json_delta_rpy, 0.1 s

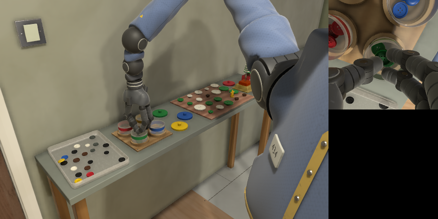R 469 -570 73, 0 0 -100, -85 52 0, 0, tips 0 -12 176, 15 13 179, -15 8 177. Base. Camera 387 376 612, -2 -90 -44, -100 4 -3

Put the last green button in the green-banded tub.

{"arm": {"grip": 0.10, "thumb": {"thumb_x": 0.0, "thumb_y": -2.1, "thumb_z": 0.0}, "index": {"index_x": 0.0, "index_y": 2.2, "index_z": -0.3}, "middle": {"middle_x": 0.0, "middle_y": 1.7, "middle_z": -0.1}}}
